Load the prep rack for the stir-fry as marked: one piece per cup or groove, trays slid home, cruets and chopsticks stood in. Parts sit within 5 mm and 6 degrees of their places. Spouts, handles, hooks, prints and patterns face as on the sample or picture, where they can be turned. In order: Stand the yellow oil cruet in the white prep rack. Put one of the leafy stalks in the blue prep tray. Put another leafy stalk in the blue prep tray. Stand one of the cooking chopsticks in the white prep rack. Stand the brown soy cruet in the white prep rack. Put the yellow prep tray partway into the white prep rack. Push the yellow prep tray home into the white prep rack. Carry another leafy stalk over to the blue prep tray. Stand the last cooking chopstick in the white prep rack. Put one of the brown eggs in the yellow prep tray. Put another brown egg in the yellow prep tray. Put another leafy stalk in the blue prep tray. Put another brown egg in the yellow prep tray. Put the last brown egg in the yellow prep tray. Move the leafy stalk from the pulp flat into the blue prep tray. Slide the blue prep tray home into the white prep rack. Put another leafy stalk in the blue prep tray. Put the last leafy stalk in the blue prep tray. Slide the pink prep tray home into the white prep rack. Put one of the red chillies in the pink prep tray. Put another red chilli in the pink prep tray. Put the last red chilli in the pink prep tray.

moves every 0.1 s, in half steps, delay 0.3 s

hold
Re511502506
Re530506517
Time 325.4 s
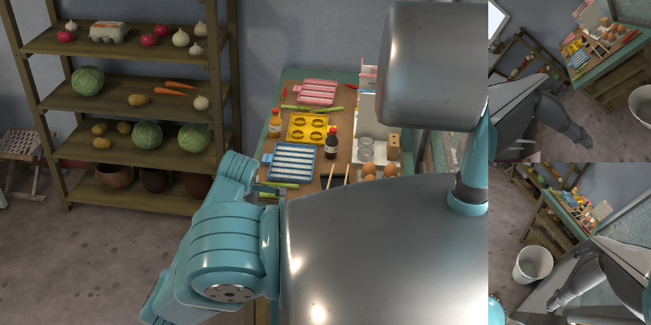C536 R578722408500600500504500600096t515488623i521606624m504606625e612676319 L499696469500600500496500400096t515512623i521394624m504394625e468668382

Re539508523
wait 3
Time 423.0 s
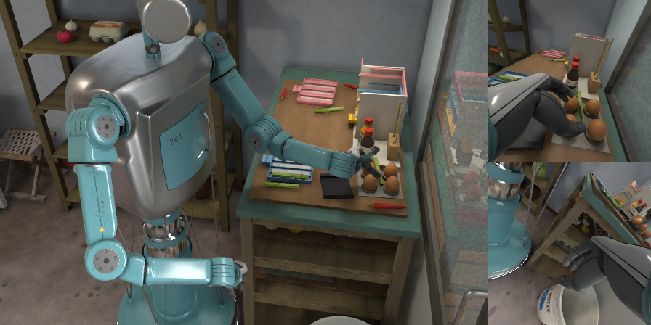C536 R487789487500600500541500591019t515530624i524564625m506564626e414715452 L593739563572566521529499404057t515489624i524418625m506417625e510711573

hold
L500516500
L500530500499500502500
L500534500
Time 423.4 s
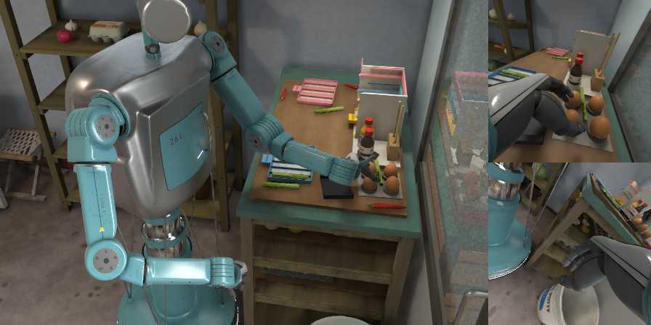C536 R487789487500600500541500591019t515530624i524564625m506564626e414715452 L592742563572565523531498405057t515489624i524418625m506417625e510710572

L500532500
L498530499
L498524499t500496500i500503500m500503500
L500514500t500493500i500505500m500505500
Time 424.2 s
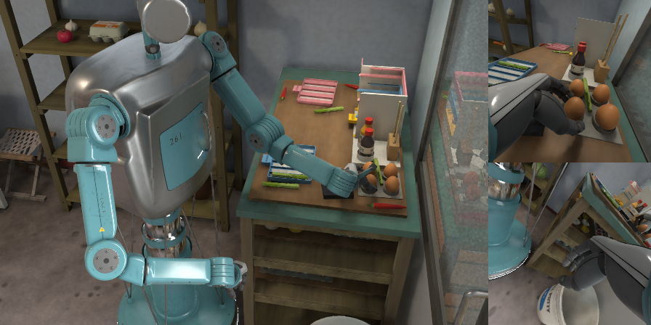C536 R487789487500600500541500591019t515530624i524564625m506564626e414715452 L592752563572566522531498405050t515485624i524421625m506420625e510709571

Lt500497500i500504500m500505500
Lt500501500i500504500m500499500
Li500504500m500499500
Lt501497500i500501500m500502500
Lt501492499i499501500m500504499
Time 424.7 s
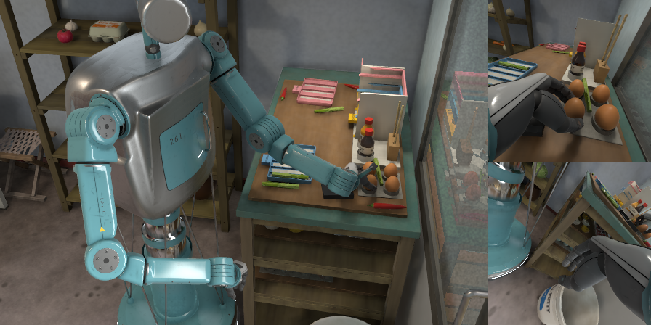C536 R487789487500600500541500591019t515530624i524564625m506564626e414715452 L592751563572566522531498405040t515482624i524427625m506426625e511709571

L500498500m500504499
L500480500500502500500t500495499e501504513
L501458504500504500500i500503499e501512521
L505438520500512500500
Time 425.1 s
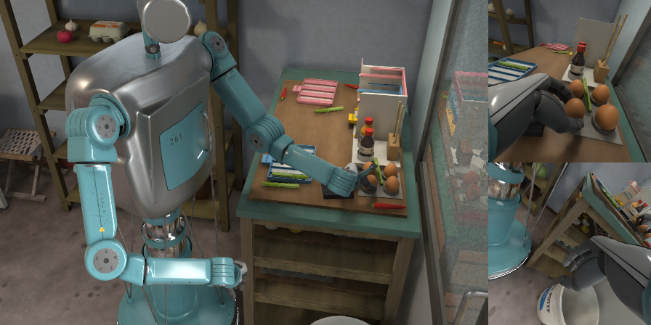C536 R487789487500600500541500591019t515530624i524564625m506564626e414715452 L592751563572566522531498405039t515481624i524428625m506426625e511709571

L512422539500520500500
L518410557500526500500t501494500
L522406566500528500500t501493500m500503500
L524406571501528498500e514506585
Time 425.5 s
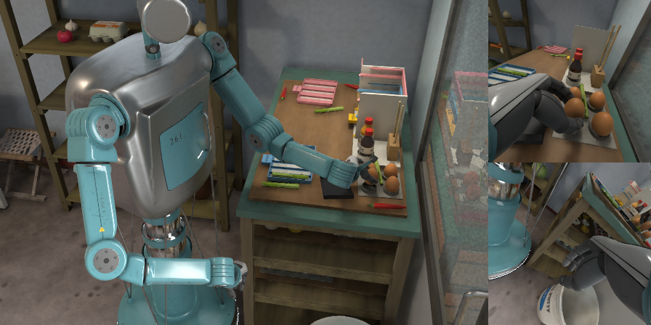C536 R487789487500600500541500591019t515530624i524564625m506564626e414715452 L593743565573566519527498404039t515481624i524428625m506427625e510712576

L526406573501528498500t500493499
L527408576502530501500m500504499
L527410576500530500500
L528414580501530498500e520476580
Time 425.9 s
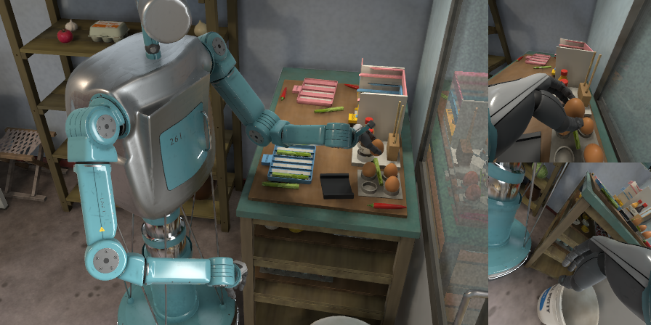C536 R487789487500600500541500591019t515530624i524564625m506564626e414715452 L598724578575566504507498400038t515481625i524428625m506427626e511716593

L531418585501530498500e519470584
L534426590500530500500e513468580
L535434594500530500500e508466577
L537446601501530498500e502466577
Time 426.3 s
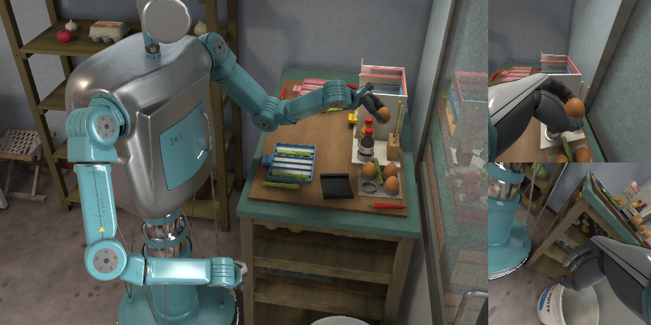C536 R487789487500600500541500591019t515530624i524564625m506564626e414715452 L603704594574566487485498401038t515480625i524428625m506427626e515713610

L537460607500532500500e496466576
L541480610500532500500e489466570
L541502610500532500500
L537538601500532500500
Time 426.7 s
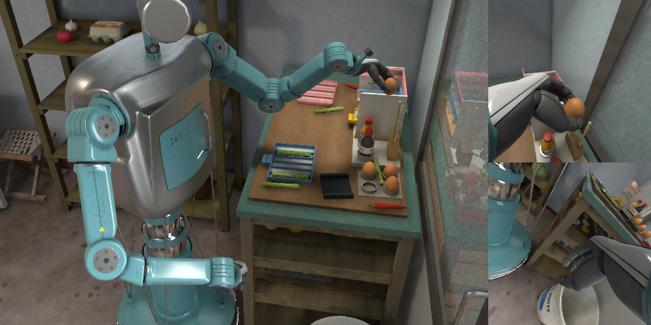C536 R487789487500600500541500591019t515530624i524564625m506564626e414715452 L611690614569566471462498407038t515480625i524428625m506427626e517705627

L531572583498532499500
L524600556498530499500
L514616533500526500500
L507624514500522500500
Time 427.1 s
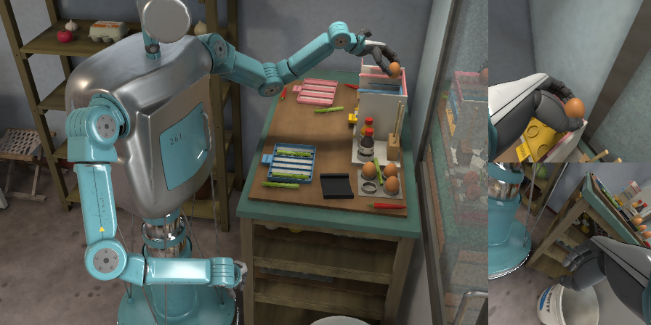C536 R487788487500600500541500591019t515530624i524564625m506564626e414715452 L619690636559566454440498420038t515480625i524428625m506427626e514699641

L505624505500518500500
L506624502500516500500
L508618500502516501500
L508598500502512501500
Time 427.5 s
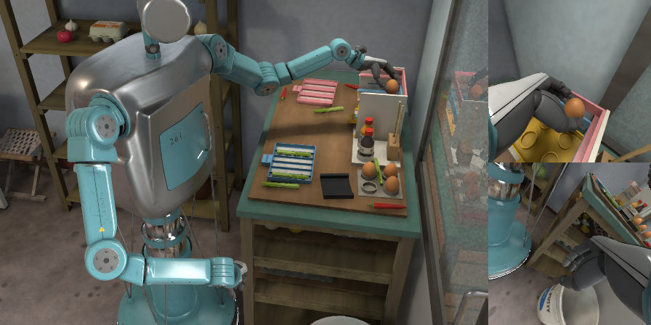C536 R487789487500600500541500591019t515530624i524564625m506564626e414715452 L622712645549566443425498434038t515480625i524428625m506427626e511700643

L508576500502506501500
L504556499
L502538501
L500518500
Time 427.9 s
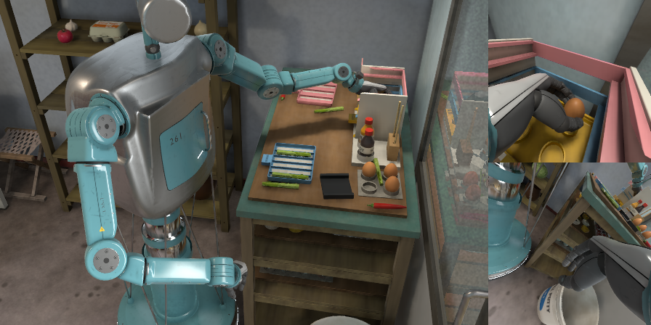C536 R487789487500600500541500591019t515530624i524564625m506564626e414715452 L624737645542565437418498443038t515480624i524428625m506427626e515700638

L500506500500502500500
hold
L500498500500500500500
L500500500
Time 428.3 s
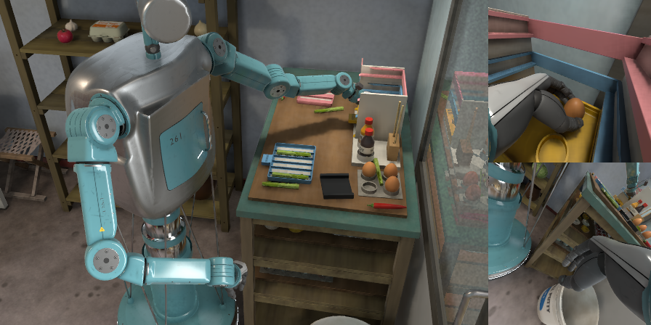C536 R487789487500600500541500591019t515530624i524564625m506564626e414715452 L624745645542566437418498443038t515481624i524428625m506427625e519698635

hold
hold
Lt500495499i500502500m500503499
Lt500498500i500501500m500501500
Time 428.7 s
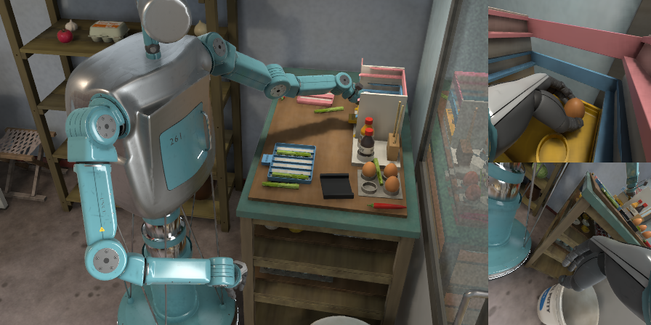C536 R487789487500600500541500591019t515530624i524564625m506564626e414715452 L624746645541566437417498444038t515481624i524428625m506427625e520698635

Lt500501500i500499500m500499500
Lt500501500i500498500m500498500
Lt500502500i500497500m500498500
Lt500502500i500497500m500497500
Lt500505500i500494500m500494500
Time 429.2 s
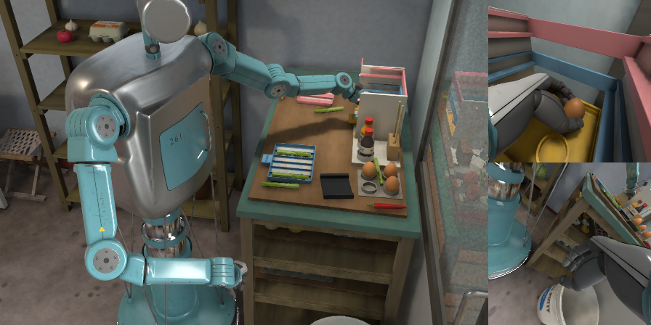C536 R487789487500600500541500591019t515530624i524564625m506564626e414715452 L624746645541566437417498444040t515482625i524427625m506426626e520698635

hold
hold
Lt501501500
L499498502i500499500
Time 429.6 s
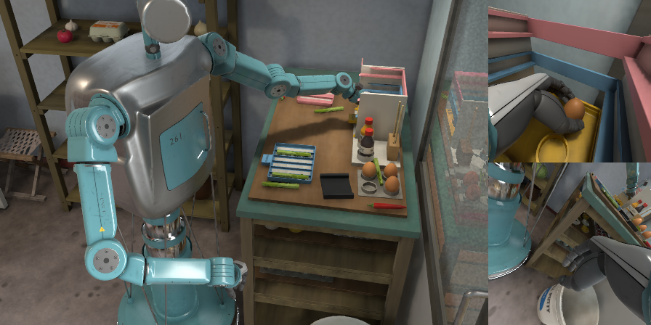C536 R487789487500600500541500591019t515530624i524564625m506564626e414715452 L624746645541566437417498444048t514485625i524423625m507422626e520698635

L492488512
L483474524
L475460531
L468448533t500502500i500497500m500498500
L459430530
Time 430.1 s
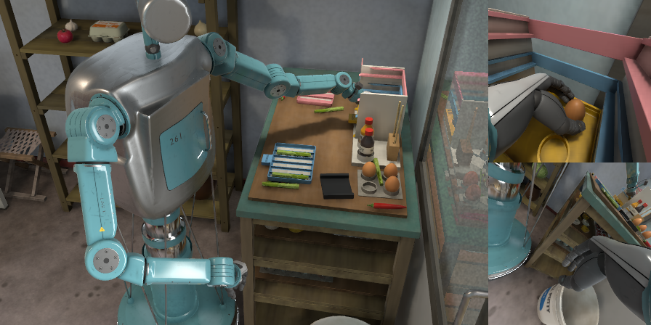C536 R487789487500600500541500591019t515530624i524564625m506564626e414715452 L624745646541566437417498444052t515487625i524420625m507419626e519698635

L448414525m500498500
L442404513
L445400497
L449404474
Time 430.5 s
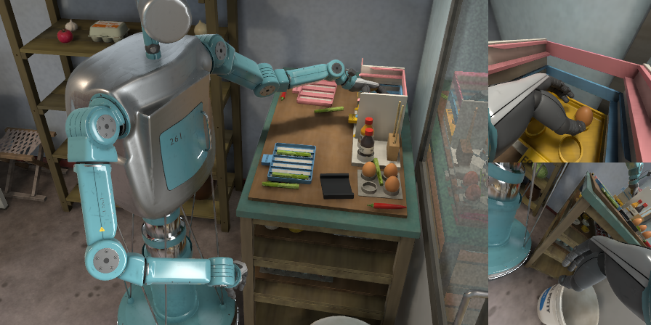C536 R487789487500600500541500591019t515530624i524564625m506564626e414715452 L617733652541566437417498444055t515488625i524418625m507418625e509701644

L456412449500500500500
L465430422501500502500
L477452403503498503500
L490478392505496503500
